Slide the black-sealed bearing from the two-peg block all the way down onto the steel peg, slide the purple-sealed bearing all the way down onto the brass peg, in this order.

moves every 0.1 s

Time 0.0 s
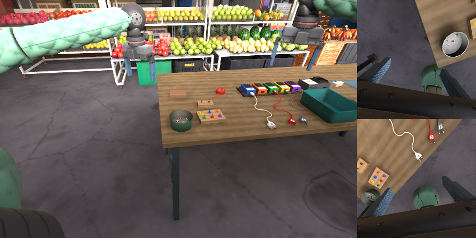C536 R600557409500600500589500453110e649519293 L460574425500600500588500453110e356539355

R500499498 L500498498500500500489
L506500501
L514503504500500500486
L526507509
L537510514500500500489
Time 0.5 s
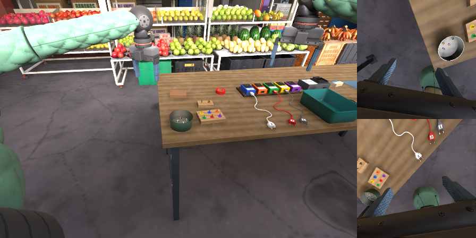C536 R600557409500600500589500453110e649519293 L468577428500600499589500453078e360537359

R501498498 L545513518
R501498498 L548514519501500500489e545492531
L548515518e546492529
L548515518501500500489e549496529
R500498498 L547516519e550500528
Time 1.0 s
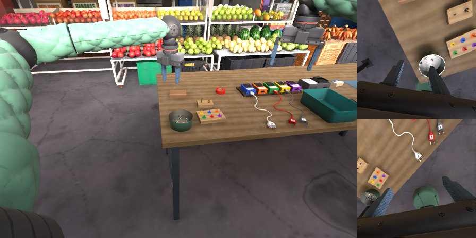C537 R600557409500600500588500453110e649519292 L490585438499600500589500453055e381533373

L548518519501500499489e552502527
L546518518e551504524
L547519518501500500489e554507523
L547520518e555509521
L545522518500500499489e555511519
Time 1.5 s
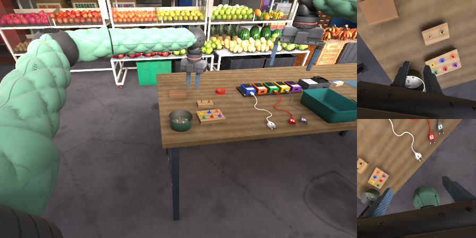C537 R600558409500600500588500453110e648519292 L516597449499600500588501453033e406534385

L543525517
L542527516501500500500
L538528514
L531526512
R500498498 L520521508e534515506
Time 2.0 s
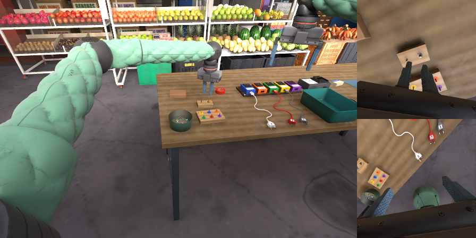C537 R599558409500600500588500453110e648519292 L537613458499600499588500453022e429541391

L511515503
L504506501
hold
L501498499
hold
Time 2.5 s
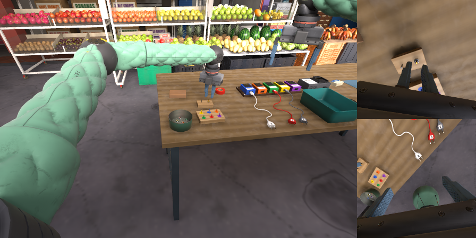C537 R599557409500600500588500453110e648518292 L540617459500600500588500453022e432543392

hold
hold
hold
L499496497
hold
hold
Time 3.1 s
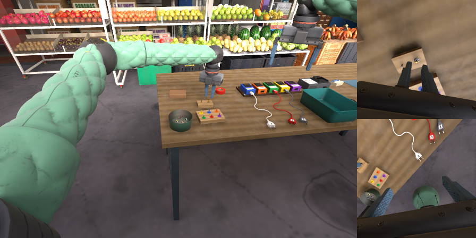C537 R599557409500600500589500453110e648518292 L539616459500600500588500453022e432543392

hold
L501505500
L501512501
L500515500
L500513499
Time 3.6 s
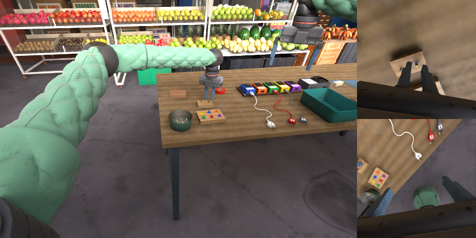C537 R599557409500600500588500453110e648519292 L539621460499600500588500453022e433545392

L500509499
L501505499
hold
L500499498
L500499498500500499478
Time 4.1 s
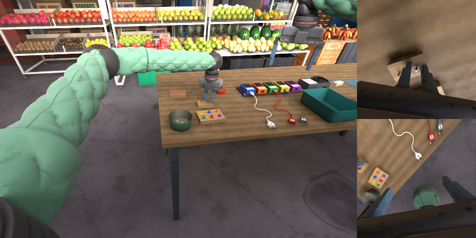C537 R599557409500600500588500453110e648518292 L539624460500600500588500453022e433547392

hold
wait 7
L501498498
hold
hold
hold
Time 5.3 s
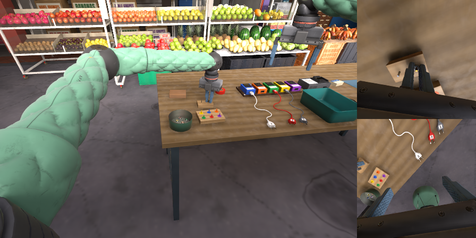C537 R599557409500600500588500453110e648518292 L540624459501600500588499453012e433547392

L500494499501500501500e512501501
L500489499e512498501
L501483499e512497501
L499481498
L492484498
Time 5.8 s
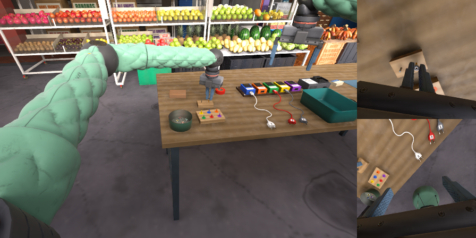C537 R599557409500600500588500453110e648519292 L540619459500600501588501453012e432544392

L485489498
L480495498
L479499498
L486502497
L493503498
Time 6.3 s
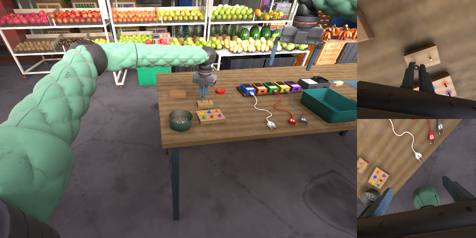C537 R599557409500600500588500453110e648519292 L531618459500600501589500453012e424544391

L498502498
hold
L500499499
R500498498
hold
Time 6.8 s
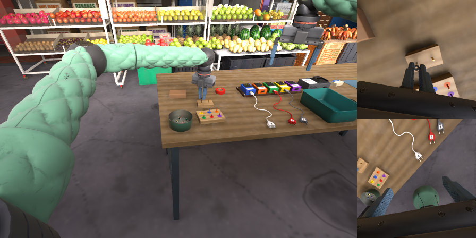C537 R599557409500600500589500453110e648519292 L530619459500600501588500453012e423544391

hold
L501498498503500498500
L501498498506500496500e499501500
L499498499510500495500
L500497499511500494500
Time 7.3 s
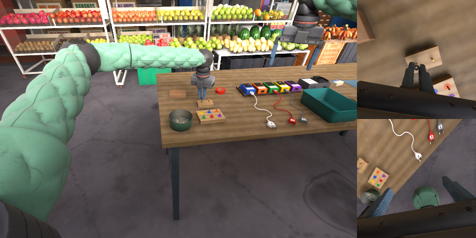C537 R599557409500600500588500453110e648518292 L530619459506599511588500453012e419543389

L500498498510500494500
L500499499507500496500
L501500499504500498500
hold
hold
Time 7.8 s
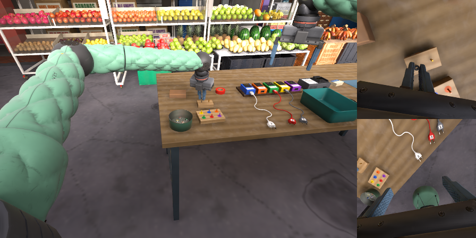C537 R600557409500600500589500453110e648519292 L530619459510597520589500454012e414543388

hold
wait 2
L500499498
L500500498
L500501499
L500501499
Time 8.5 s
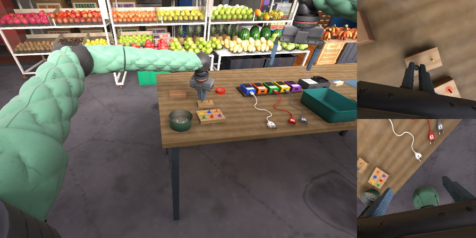C537 R600557409500600500588500453110e648519292 L530620459510597520589500453012e413544388

L500501499
L500501498
L500502498
L500503499
L500504499
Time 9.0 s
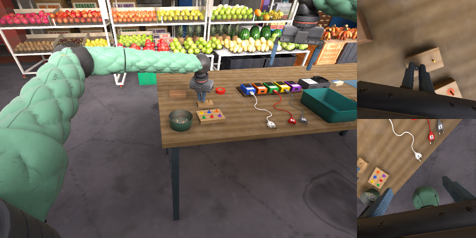C537 R600557409500600500588500453110e648519292 L530622459511597520589500453012e414545388

L500504498
L500503498
hold
L501499499
hold
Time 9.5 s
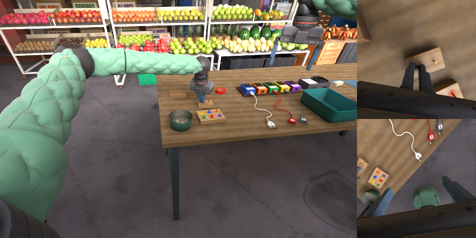C537 R599557409500600500589500453110e648519292 L530624459510597520589500453012e414546389

hold
hold
L500498498500500500510
L500498498500500500508
hold
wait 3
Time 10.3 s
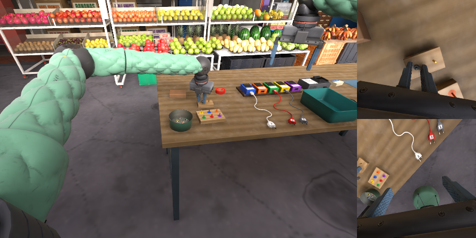C537 R600557409500600500588500453110e648519292 L530624459511597520589500453020e414546389

L500491499
L499482498
L497477494499500501500e504492500
L492476488498500501500
L484480477497500502500
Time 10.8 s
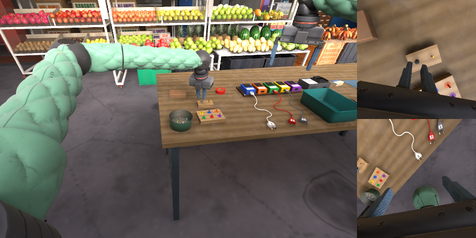C537 R599557409500600500588500453110e648519292 L528616457510598518588500453020e411542387

L475487467496500502500
L472493463496500502500e478500493
L471497462495500503500e478499492
L472499461495500503500e479501492
L471499460495500503500
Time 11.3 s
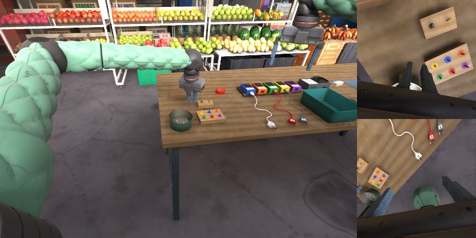C537 R600557409500600500588500453110e648519292 L514613438506599511589500454020e395540382

L471499461495500503500
L471499462495500502500
L474499464495500502500e480502490
L478501469495500503500
L485503478
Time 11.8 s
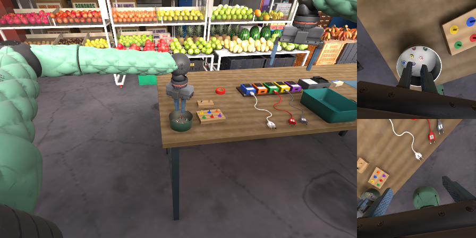C537 R600557409500600500589500453110e649519293 L501613420502600504588500453020e381541374

L491507486497500502500
hold
L499500498
hold
L500498498
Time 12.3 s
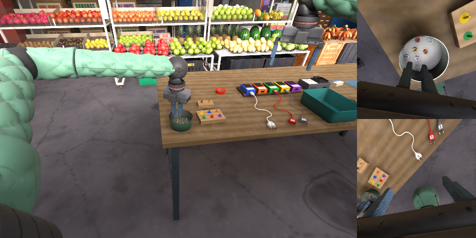C537 R600557409500600500589500453110e648519293 L497615415500600500588500453020e378542373

L500499498
L501505499
L501511499
R500499499 L501518499
L500522498
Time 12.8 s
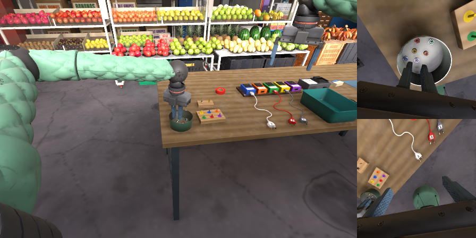C536 R600557409500600500588500453110e649519293 L497621416500600500588500453020e379544374

L500519498
L500513499e508505505
L501508499e506501504
L501504498
L500502498
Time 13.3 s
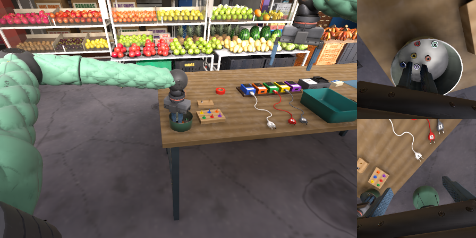C537 R600557409500600500588500453110e649519293 L497628415500600500588500453020e380546375

hold
hold
L501498499500500500480
hold
hold
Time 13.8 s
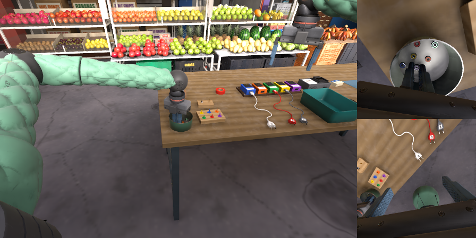C537 R600557409500600500588500453110e649519293 L497629415500600500588500453011e380546375

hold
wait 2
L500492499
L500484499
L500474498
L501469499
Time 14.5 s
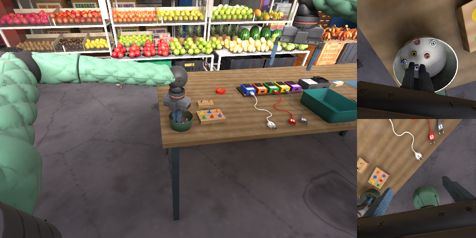C537 R600557409500600500588500453110e649519292 L497623415500600500588500453011e379545374

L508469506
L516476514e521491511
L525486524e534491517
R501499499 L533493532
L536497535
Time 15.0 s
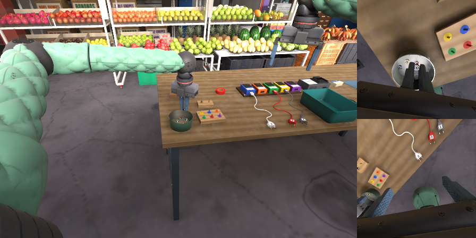C536 R600557409500600500589500453110e649519293 L507613426500600499588500453011e391540380

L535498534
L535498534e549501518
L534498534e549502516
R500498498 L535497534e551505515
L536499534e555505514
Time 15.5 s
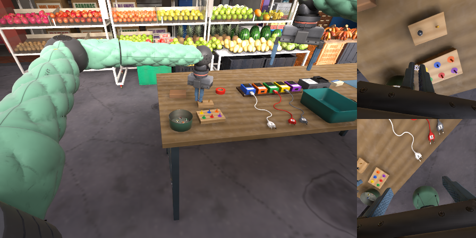C537 R600557409500600500588500453110e648519292 L526613445500600499588500453011e413540388

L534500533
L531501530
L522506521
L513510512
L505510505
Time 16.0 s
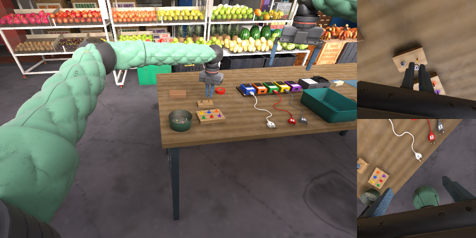C537 R599558409500600500588500453110e648519292 L539616458500600499588500453011e432543392

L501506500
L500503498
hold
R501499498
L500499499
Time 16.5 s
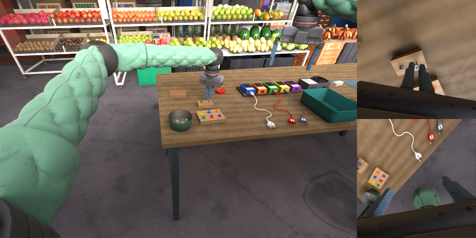C537 R599557409500600500588500453110e648519292 L540619459500600500588500453011e433544392

hold
hold
hold
L501499498
L501501498
L500502498
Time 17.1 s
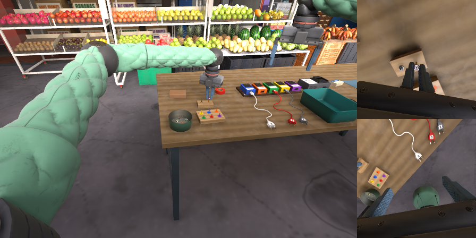C537 R599557409500600500589500453110e648519292 L540619459500600500588500453011e433545392

L500501499e509504500
L500500499
L501500498
L500502498
L500503499
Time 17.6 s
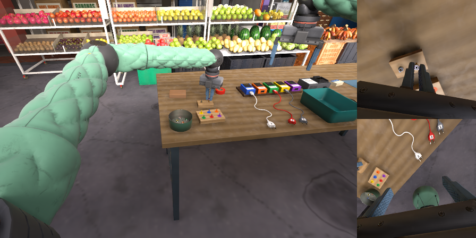C537 R599557409500600500588500453110e648519292 L540621459500600500588500453011e433544392

L500504499
L500505499
L500508499
L500510499
hold
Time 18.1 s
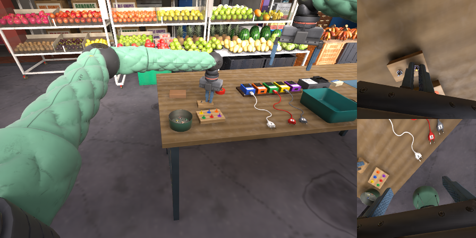C537 R599557409500600500588500453110e648519293 L540624460500600500588500453011e433546392

hold
hold
L500498498501500499510
L500498498500500499509
hold
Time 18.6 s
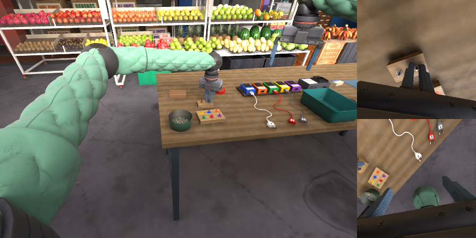C537 R599557409500600500588500453110e648519292 L540624459501600500588499453021e432546392

hold
hold
hold
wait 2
L500490499
L500482499501500501540
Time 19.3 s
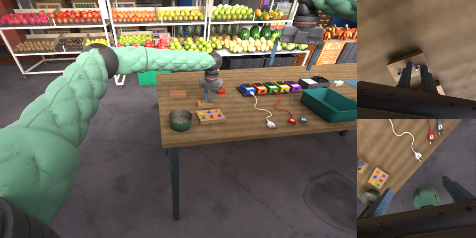C537 R599557409500600500588500453110e648519292 L540624459501600500588499453020e432546392

L500474498501499501540e509494500
L499470496500499500540e508490500
L498465494500500500540
L497465493500500500522
L496472492
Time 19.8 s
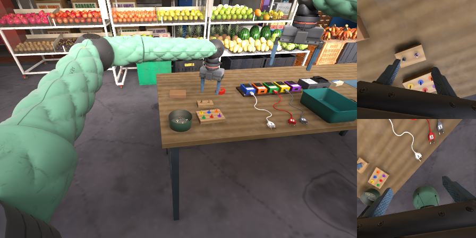C537 R599557409500600500588500453110e648519292 L539608458500600501589500454070e430539391

L497482493
L498490495500500501500
hold
hold
hold
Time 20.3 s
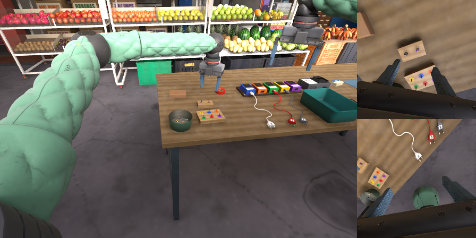C537 R599558409500600500588500453110e648519292 L538603456500600501589500454070e428537390

hold
hold
hold
hold
hold
